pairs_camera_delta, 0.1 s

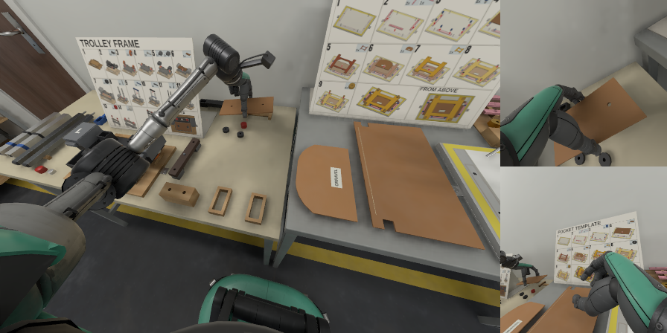R 415 -51 259, -72 -5 69, 21 -97 15, 17, tips 15 24 124, 15 69 126, 7 43 74, -10 40 66, -21 39 60. L -13 -215 580, 12 59 80, -11 80 -58, 86, tips 15 2 126, 24 -98 126, 6 -98 126, -10 -42 56, -22 -42 51. Base. Head 14 40. Camera 1188, -6 -60 -80

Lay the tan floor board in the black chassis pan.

R: position x=+0 y=+0 z=+0 rotation rx=+0.0 ry=+0.0 rz=-0.1 grip=-1 thumb thumb_x=+0 thumb_y=+0 thumb_z=+0 index index_x=+0 index_y=+0 index_z=+0 middle middle_x=+0 middle_y=+0 middle_z=+0 little little_x=+1 little_y=+0 little_z=+0 | L: position x=-31 y=+27 z=-45 rotation rx=-1.8 ry=-1.1 rz=-4.7 grip=-15 thumb thumb_x=+1 thumb_y=-16 thumb_z=+2 index index_x=-1 index_y=+10 index_z=+2 middle middle_x=+0 middle_y=+6 middle_z=+0 ring ring_x=+0 ring_y=+0 ring_z=+0 little little_x=+1 little_y=+0 little_z=+0 | base forward=+0 left=+0 turn_left=+0.0
